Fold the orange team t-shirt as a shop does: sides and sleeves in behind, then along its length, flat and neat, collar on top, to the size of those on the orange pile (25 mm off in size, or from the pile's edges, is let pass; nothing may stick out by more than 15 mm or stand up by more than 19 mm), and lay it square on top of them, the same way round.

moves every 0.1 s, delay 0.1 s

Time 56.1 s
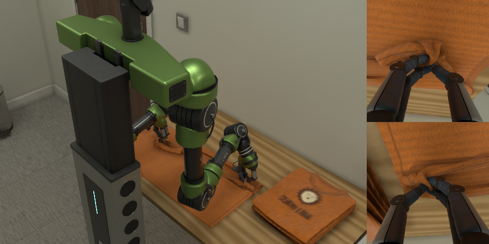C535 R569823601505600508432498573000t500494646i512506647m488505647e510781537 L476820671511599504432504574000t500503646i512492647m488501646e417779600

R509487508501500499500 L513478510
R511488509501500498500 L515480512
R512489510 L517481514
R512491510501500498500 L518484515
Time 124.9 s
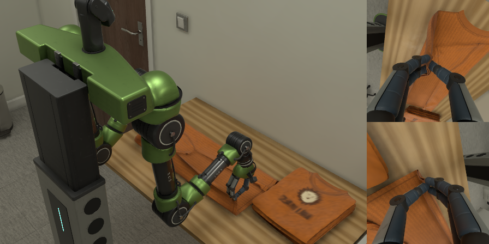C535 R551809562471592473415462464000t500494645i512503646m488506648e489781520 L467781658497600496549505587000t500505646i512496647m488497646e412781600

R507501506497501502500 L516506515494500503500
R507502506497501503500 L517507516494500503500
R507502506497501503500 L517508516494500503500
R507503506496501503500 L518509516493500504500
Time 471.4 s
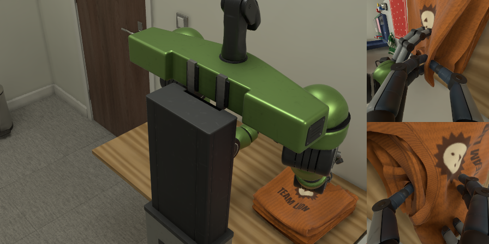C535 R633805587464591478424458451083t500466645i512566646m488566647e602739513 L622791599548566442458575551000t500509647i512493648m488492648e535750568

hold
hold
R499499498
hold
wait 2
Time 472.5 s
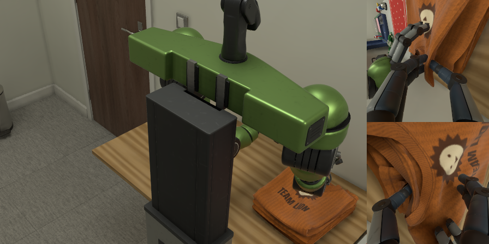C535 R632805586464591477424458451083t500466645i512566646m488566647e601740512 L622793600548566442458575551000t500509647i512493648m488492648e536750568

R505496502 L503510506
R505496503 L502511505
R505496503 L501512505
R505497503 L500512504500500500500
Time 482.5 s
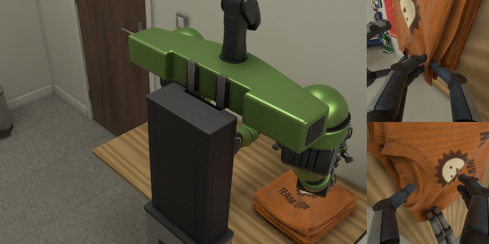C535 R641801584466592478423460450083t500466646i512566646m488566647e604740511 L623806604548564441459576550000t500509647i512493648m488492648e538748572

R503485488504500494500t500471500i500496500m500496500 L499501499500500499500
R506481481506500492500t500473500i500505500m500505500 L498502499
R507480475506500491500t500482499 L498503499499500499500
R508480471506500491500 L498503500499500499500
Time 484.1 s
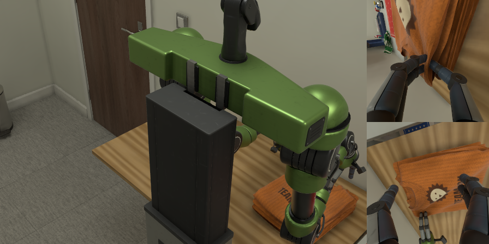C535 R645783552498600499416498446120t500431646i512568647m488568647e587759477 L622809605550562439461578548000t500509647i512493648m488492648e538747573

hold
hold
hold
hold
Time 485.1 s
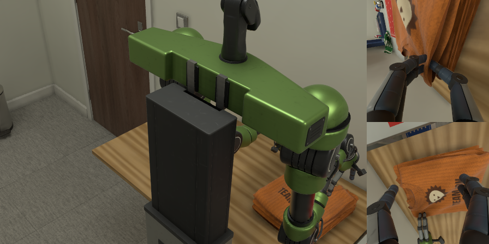C535 R644782549500600501416500446120t500431646i512568647m488568647e585760473 L623808604550562439461578548002t500510645i512491647m488491647e538747573

L501496497i500485500
L501496497t500506500m500494500
L501496497i500498500
L501496497
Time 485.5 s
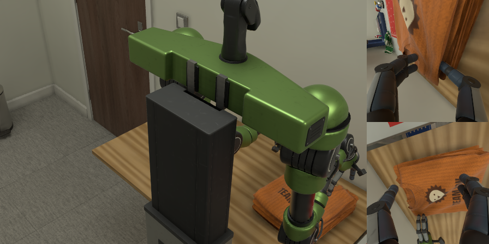C535 R644782550500600501416500446120t500431646i512568647m488568647e585760473 L623807604550562439461578548041t500530645i512472647m488472647e538747572

L501495497
L501495497
L501496497
L501496497
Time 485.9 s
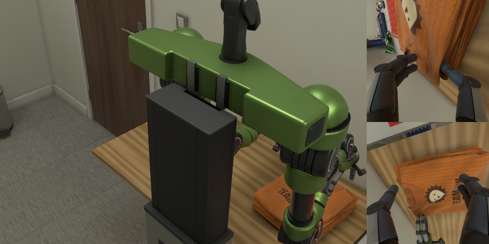C535 R644782550500600501416500446120t500431646i512568647m488568647e585760473 L624806603550562439460578548041t500530645i512471647m488472647e538748572

L500496498
L497496501
L493497506
L489498511
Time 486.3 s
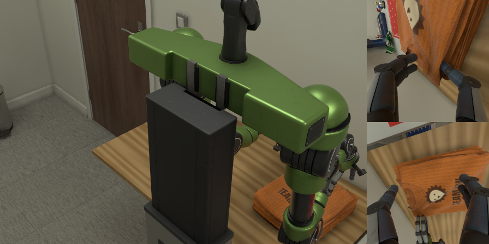C535 R644782550500600501416500446120t500431646i512568647m488568647e585760473 L624805603550562439461578548041t500530645i512471647m488472647e538748572

L486498514
L485498515
L484497516
L485497514
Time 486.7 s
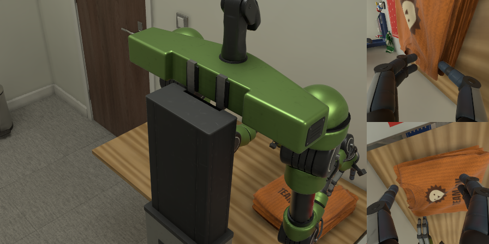C535 R644782550500600501416500446120t500431646i512568647m488568647e585760473 L620804607550562439461578548041t500530645i512471647m488472647e536748573

L487497512
L491498507
hold
L498499501
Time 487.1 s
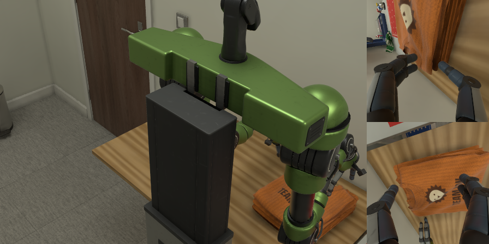C535 R644782550500600501416500446120t500431646i512568647m488568647e585760473 L616804611550562439461578548041t500530645i512471647m488472647e535748575

hold
hold
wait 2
L493497495
L486494491501500501500
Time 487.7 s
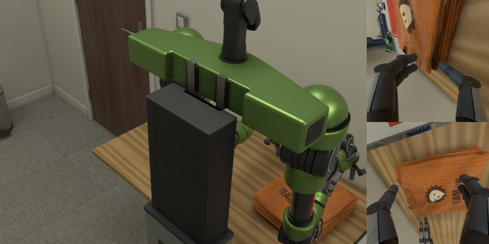C535 R644782550500600501416500446120t500431646i512568647m488568647e585760473 L616804612550562439461578548041t500530645i512471647m488472647e535748575

L478492486502500501500
L474490483503500502500
L470491478503500502500
L467492475503500503500
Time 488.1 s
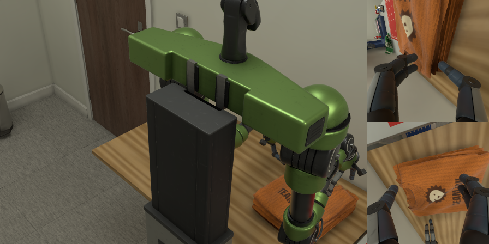C535 R644782550500600501416500446120t500431646i512568647m488568647e585760473 L609801608549564441459577550041t500530645i512471647m488472647e530751570

L464495471
L462496468
L460498466
L459499465
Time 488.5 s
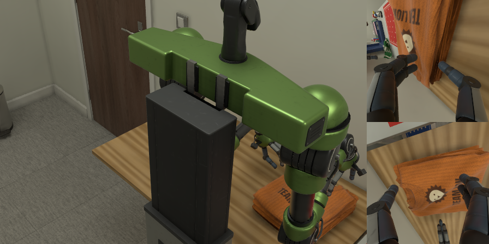C535 R644782550500600501416500446120t500431646i512568647m488568647e585760473 L598800599548567443457574552041t500530645i512471647m488472647e521757560

L460500464
L461501464
L463502466
L466502469
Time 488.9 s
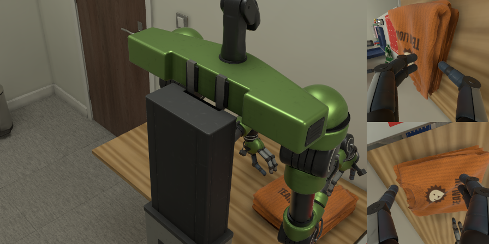C535 R644782549500600501416500446120t500431646i512568647m488568647e585760473 L585800588547567443457574552041t500530645i512471647m488472647e509760549

L470502472
L474502476
L483501484
L491500491
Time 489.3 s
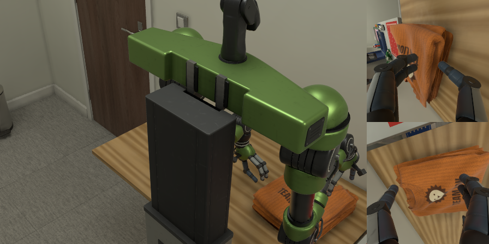C535 R644782549500600501416500446120t500431646i512568647m488568647e585760473 L576801580547567443457574552041t500530645i512471647m488472647e500761539

hold
hold
L499500499
hold
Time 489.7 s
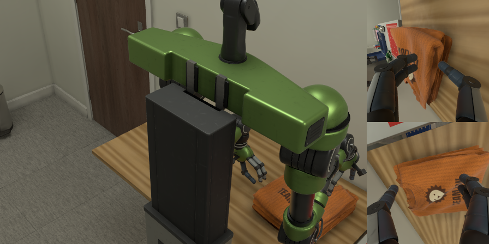C535 R644782550500600501416500446120t500431646i512568647m488568647e585760473 L574801578547567442458574551041t500530645i512471647m488472647e498761537

L499500499501500500500
hold
L499501499500500500500t500508500i500492500m500491500
L498503498t500510500i500490500m500490500
L498505497498500499500t500508500
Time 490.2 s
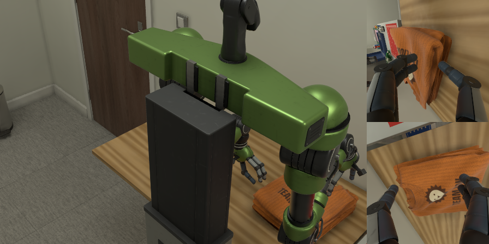C535 R644782550500600501416500446120t500431646i512568647m488568647e585760473 L574801578547567443458574552041t500530646i512471647m488472647e498761536

L497507497498500498500
L497509496497500498500
L497511495497500497500
L497511495497500497500
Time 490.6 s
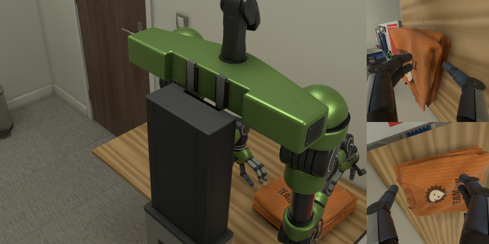C535 R644782550500600501416500446120t500431646i512568647m488568647e585760473 L573803577548565441459576550060t500539646i512462647m488463647e497761536

L497512495497500497500
L498512494497500497500
L499513493497500497500
L501512491497500498500
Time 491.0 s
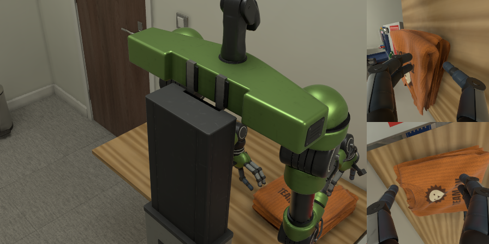C535 R644782550500600501416500446120t500431646i512568647m488568647e585760473 L573807576550561439461579547060t500539646i512462647m488463647e497761535

L503510490498500498500
L505507490498500498500
L507503489
L508500489
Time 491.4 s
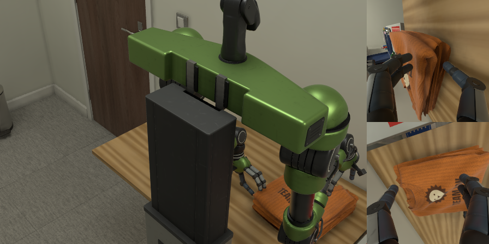C535 R644782550500600501416500446120t500431646i512568647m488568647e585760473 L573811573551558437463581545060t500539646i512462647m488463647e496761534

L508498490
L507495492
L505492494
L503490496
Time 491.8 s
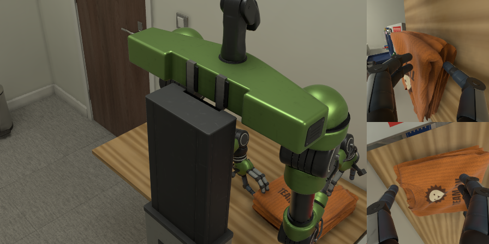C535 R644782550500600501416500446120t500431646i512568647m488568647e585760473 L576811570552557437464582544060t500539646i512462647m488463647e495761534

L502490496
L503491495
L505494494
L505496494t500499500
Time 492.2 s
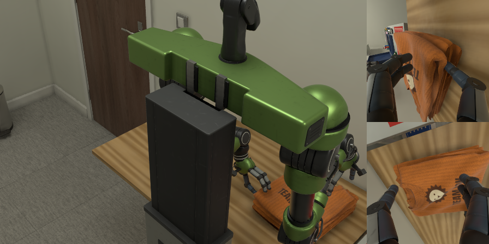C535 R644782550500600501416500446120t500431646i512568647m488568647e585760473 L577808569552557437464582544061t500540646i512462647m488463647e495761533

L503498496500500500500t500498500
hold
hold
hold
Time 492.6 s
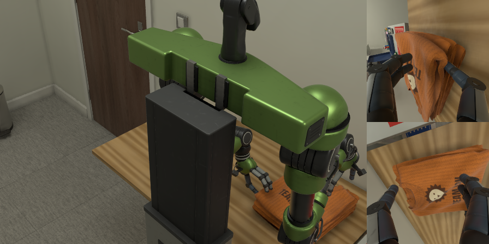C535 R644782550500600501416500446120t500431646i512568647m488568647e585760473 L578807567552558437463582545060t500539646i512462647m488463647e495761534

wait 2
L499501499t500495500i500505500m500505500
L499502500
L499502500t500495500i500505500m500505500
L499503500t500495500i500505500m500505500
L499503500t500495500i500506500m500505500
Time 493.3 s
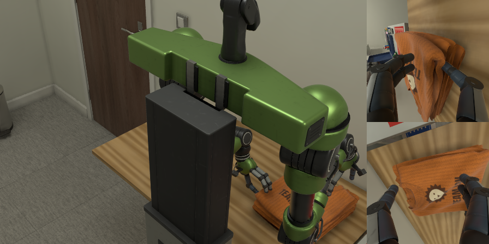C535 R644782550500600501416500446120t500431646i512568647m488568647e585760473 L578807568552558437464582544051t500534646i512466647m488467647e495761534

L498503500t500495500i500506500m500505500
L498503500t500495500i500506500m500505500
L499503500t500495500i500506500m500505500
L499503501t500495500i500506500m500505500
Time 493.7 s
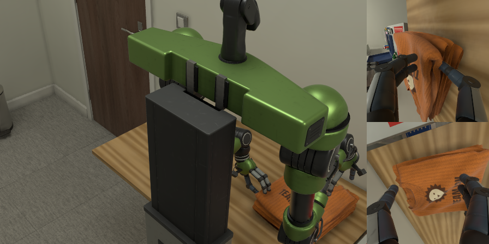C535 R644782550500600501416500446120t500431646i512568647m488568647e585760473 L578809568552558437463582545039t500529646i512473647m488472647e495761534

L499503501t500495500i500506500m500505500
L499503501t500495500i500506500m500505500
L498503500t500495500i500506500m500505500
L498503500t500495500i500506500m500505500
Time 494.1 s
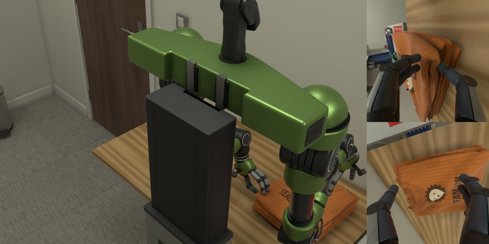C535 R644782550500600501416500446120t500431646i512568647m488568647e585760473 L577810568552558437464582544027t500522645i512480647m488478647e495761534

L498503500t500495500i500506500m500505500
L499503500t500495500i500506499m500505500
L499503500t500495500i500507499m500505500
L499503501t500495500i500506499m500505500
